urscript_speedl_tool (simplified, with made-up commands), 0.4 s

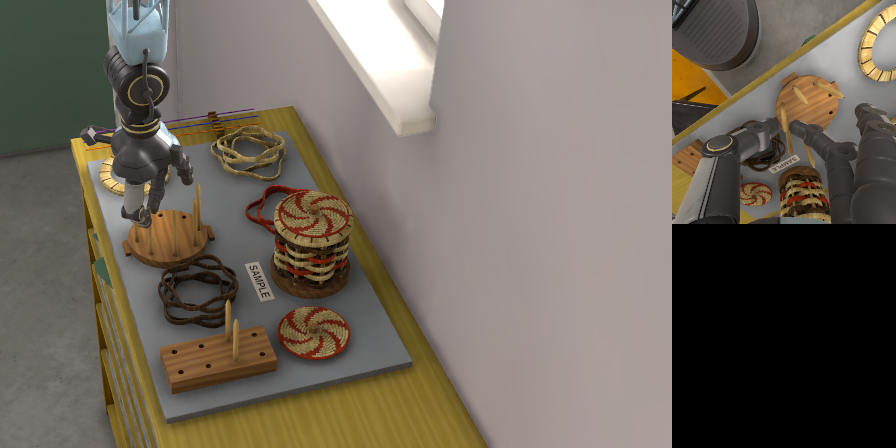R -234 1180 1390, 1 100 6, 27 -6 96, 12, tips 0 -19 175, 30 100 174, 0 17 177, -30 99 174. Base. Camera 1315, 4 65 76, 100 -7 0

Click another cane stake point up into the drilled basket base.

speedl(in_tool([0.000, 0.026, -0.063, 0.27, 0.00, 0.00]), a=5)
rq_move(223)
set_thumb([0.000, 0.000, 0.002])
set_index([0.000, 0.040, -0.029])
set_middle([0.000, 0.000, 0.000])
set_ring([0.000, 0.037, -0.027])
set_base([0.000, 0.000, 0.000])
